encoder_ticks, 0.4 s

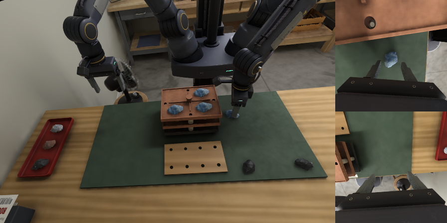R joints 26 14 -5 93 -18 63 -25, 390 -463 197, 0 0 -100, 0 -100 0, 90. L joints -13 49 16 104 -44 47 -43, 420 22 56, 0 0 -100, -97 23 0, 57. Torso joints 535. Base. Camera 875 -195 615, -64 -8 -77, 0 99 -11
2344,2208,1989,3109,1846,2765,1769,90,1898,2608,2235,3230,1550,2581,1564,57,535,0,0,2048

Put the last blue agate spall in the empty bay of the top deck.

2344,2207,1989,3110,1846,2764,1769,90,1890,2656,2203,3234,1512,2528,1589,17,535,0,0,2048
